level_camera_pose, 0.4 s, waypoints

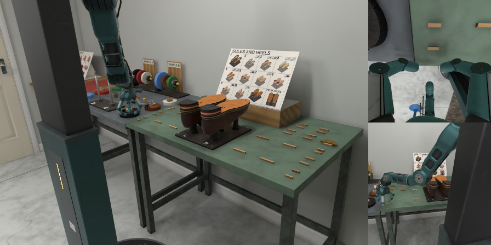R -335 506 1515, 0 100 0, 25 0 -97, 48, tips 0 -33 136, 28 16 136, -28 16 137. Base. Camera 553, -2 35 94, 100 6 0
R416626629500600500525500403048t500500500i500500500m500500500 B500500500

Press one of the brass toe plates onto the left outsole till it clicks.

Rt500500501 B621499492
